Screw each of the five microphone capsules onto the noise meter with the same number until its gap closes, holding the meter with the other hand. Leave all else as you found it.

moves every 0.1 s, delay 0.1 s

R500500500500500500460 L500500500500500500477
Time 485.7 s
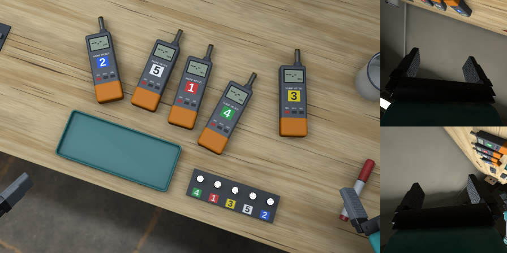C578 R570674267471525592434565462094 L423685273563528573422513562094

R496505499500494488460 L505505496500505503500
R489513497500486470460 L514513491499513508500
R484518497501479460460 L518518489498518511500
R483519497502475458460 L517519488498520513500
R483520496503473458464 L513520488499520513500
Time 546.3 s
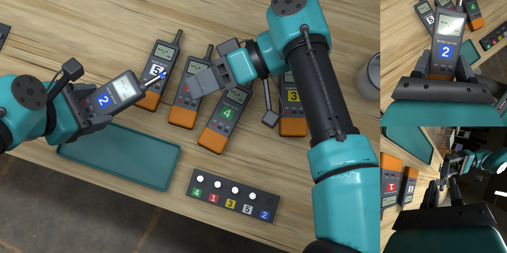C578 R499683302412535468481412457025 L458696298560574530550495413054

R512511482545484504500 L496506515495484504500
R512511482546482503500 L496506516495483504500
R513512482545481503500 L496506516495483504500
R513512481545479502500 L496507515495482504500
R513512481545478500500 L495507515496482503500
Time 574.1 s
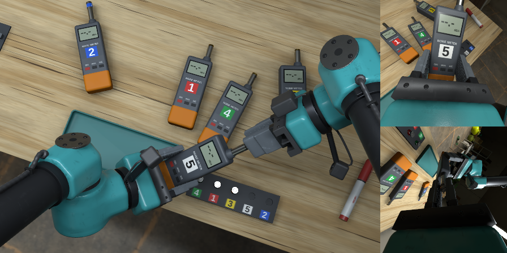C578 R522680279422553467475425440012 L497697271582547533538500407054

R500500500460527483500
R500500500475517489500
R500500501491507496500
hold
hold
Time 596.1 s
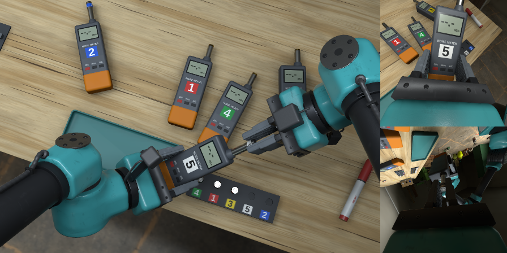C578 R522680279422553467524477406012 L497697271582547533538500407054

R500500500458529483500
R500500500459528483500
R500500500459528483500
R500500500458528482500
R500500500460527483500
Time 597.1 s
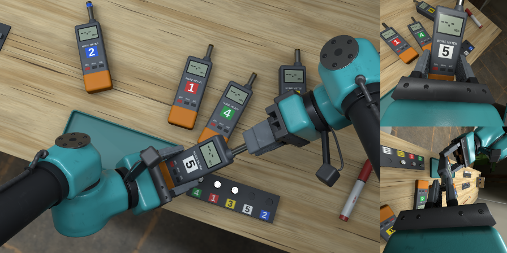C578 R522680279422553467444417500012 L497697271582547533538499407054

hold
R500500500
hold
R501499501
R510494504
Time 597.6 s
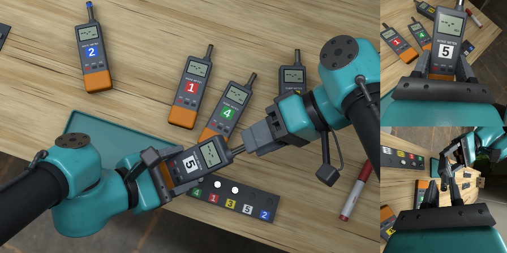C578 R522680279422553467444417500025 L497697271582547533538500407054

R520488507502499501500 L499500501
R519490506512493503500 L497503509497498505500
R511497502524487505500 L493506520494495511500
R502504497532482507500 L491506525493493513500
R498508494535479507500 L491506525493492512500
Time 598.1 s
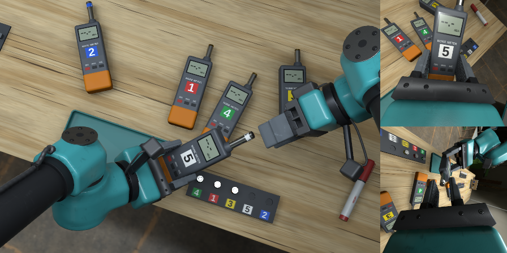C578 R529676281422554469447416486025 L496698273579552533540499408054

R496509494534479506500 L492505523494492511500
R497508494532479505500 L493504521495493511500
R497508494530480505500 L494504520495494510500
R497508494530480504500 L494504520495493509500
R497508495531479503500 L493504521496492509500
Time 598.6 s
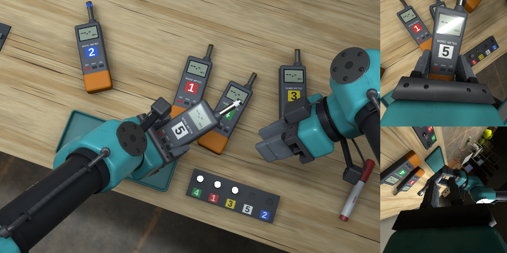C578 R528681278426563477478445420025 L491702287560573534552497414054

R497508495530478503500 L494504520496492509500
R497509494533475503500 L493505522496489507500
R496510493536471502500 L492505525496486505500
R495510492538469501500 L492505527497484503500
R496510493537469501500 L492505526498484502500
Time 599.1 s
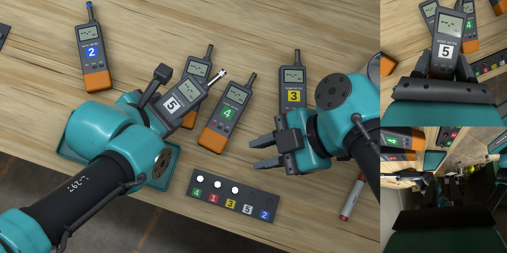C578 R526686275430570485523503403025 L486705299541584536567499426054

R496511492538467500500 L491505527498483502500
R496511492537465498500 L491505528499482501500
R496510492537464497500 L491506527499482501500
R496511492537463496500 L491508527499482501500
R496512492536463495500 L493513522500486501500
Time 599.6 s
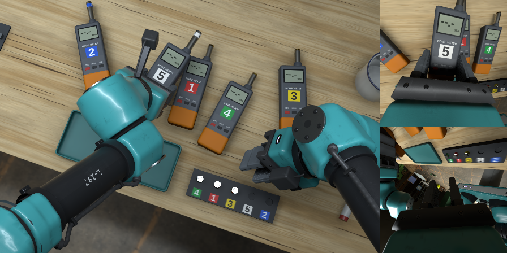C578 R524691271436577494567553448025 L482708312527586543585499448054

R495511492535462494500 L495523514500491500500
R496511492534461493500 L497530507500495500500
R496510493532462492500 L499531503
R496511492532461491500 L500525500
R496511492531460490500 L500514500
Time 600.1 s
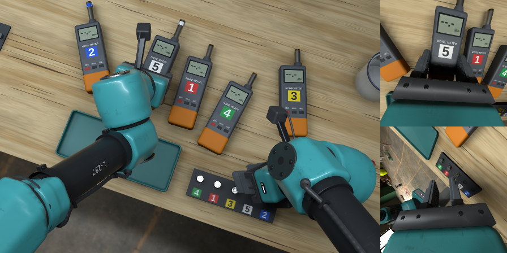C578 R521698266445583506574545549025 L479721320517587546594500465054

R496514493529462490500 L500507499
R497520494524468491500
R498517495516479493500
R499507498506491497500
hold
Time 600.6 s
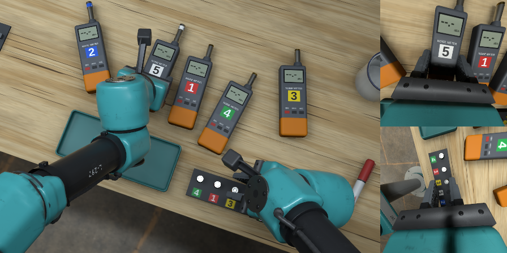C578 R520706263452587515532502595025 L479725320517587547594500465054

R500501500500500500500
R500500500
L500501500500500500512
hold
hold
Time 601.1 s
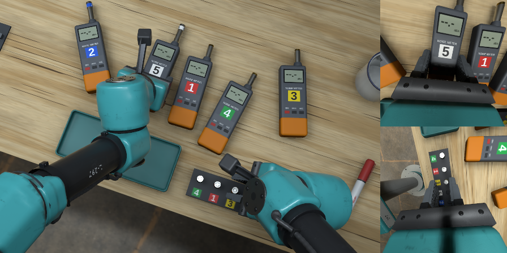C578 R520707263452587515530500595025 L479725320517587547594500465057

hold
hold
L498490495
L495475487
L498469482
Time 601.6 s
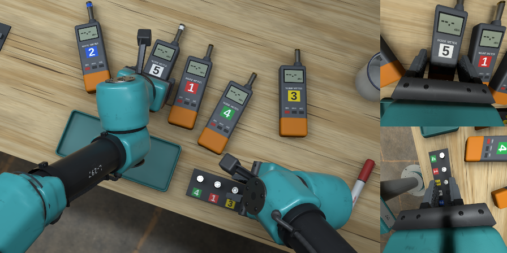C578 R520707263452587515530500595025 L479723319517587547594500465066

L504473480500499500503
L515484481500498500500
L526493482500497500500
L534501483499496500500
L537503483500496500500
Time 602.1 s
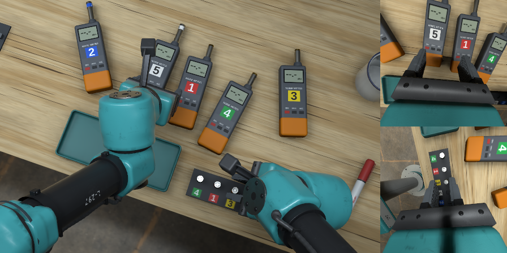C578 R519707263452587515530500595025 L484712309516587547595500468069

L528503487500497500500
L513501494
hold
hold
L500502501
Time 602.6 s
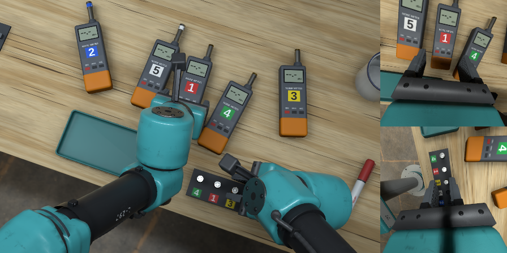C578 R519707263452587515530500595025 L495713304514587548596500472069

L502511506
L503520512
L503525514
L503522512
L503516509
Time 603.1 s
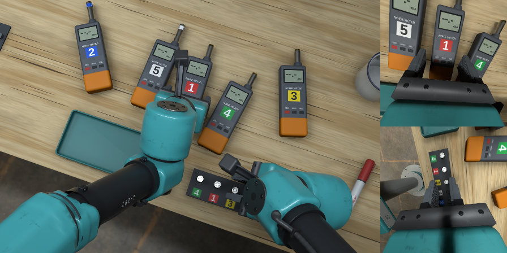C578 R519707263452587515530500595025 L496720308514587548596500472069

L502510506
hold
hold
hold
L500500500500500500460
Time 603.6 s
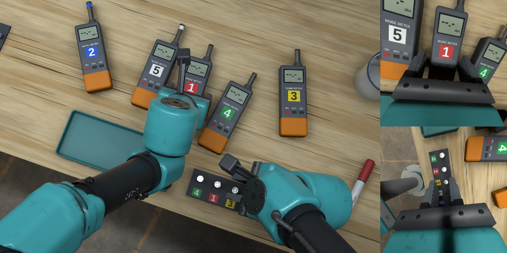C578 R519707263452587515530500595025 L497725311514587548596500472069

L500500500500500500460
L500500500500500500460
L500500500500500500460
L500500500500500500490
L500500500500500500490
L500500500500500500490
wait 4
L500488500
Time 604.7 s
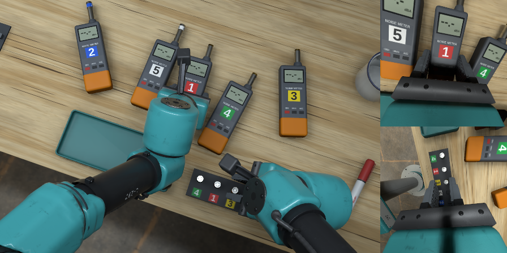C578 R519707263452587515530500595025 L497725311514587548596500472054

L500475500500501500500
L499465498500502500500
L498463496500505500500
L495473492499510501500
L493485487498514501500
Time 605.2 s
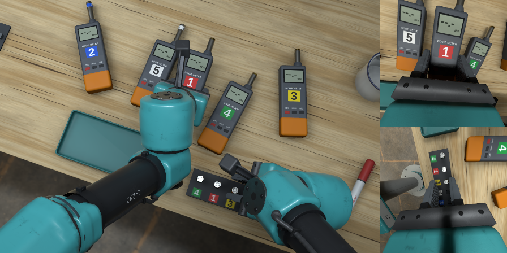C578 R520707263452587515530500595025 L497712310516587547595500468054

L491492485499516501500
L490494485499517501500
L490496486499518501500
R499501500 L491496486500518501500
R490511504 L491496485500517501500
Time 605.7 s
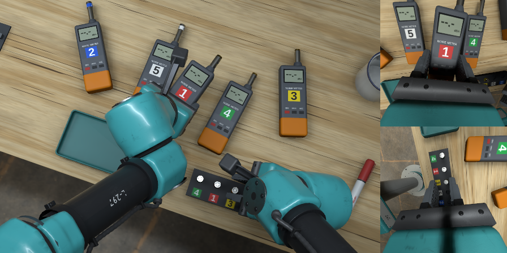C578 R520707263452587515530500595025 L492707302528588538581500441054

R478524509 L490496485500517500500
R479523508 L490495485500517499500
L490495484501518499500
R499501500 L490494483502518498500
L489495483502516495500
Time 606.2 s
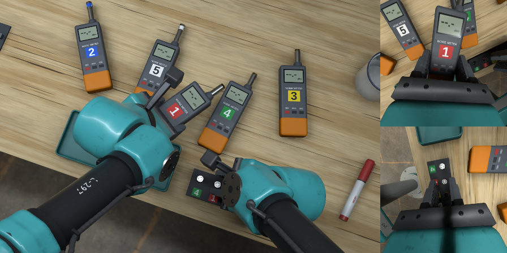C578 R512714266452587515530500595025 L487705294540587528557500418054

L487494480503513491500
L485492479505510487500
L485492477505509486500
L485492477505509485500
L485491477506509484500
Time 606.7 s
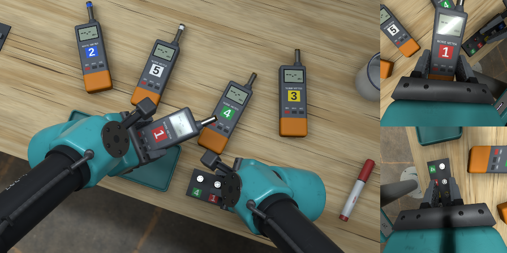C578 R512714265452587515530500595025 L481702284558578523539499408054

L485491477506508484500
L489493484504505489500
L495497494501502495500
hold
hold
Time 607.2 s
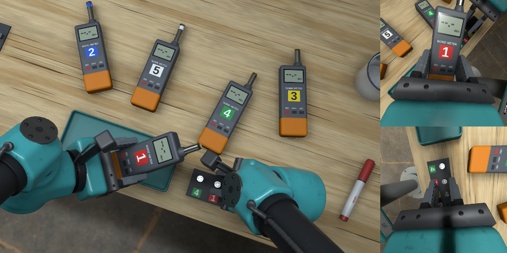C578 R513714265452587515530500595025 L475697274578559522527500404054

R496508501
R492515503
R492516503
R493512502
R495508502
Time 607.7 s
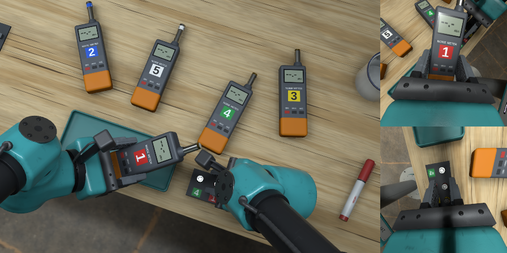C578 R510719266452587515530500595025 L475698274578559521527500404054

R497505501
R499503500
hold
hold
R500500501500501501483
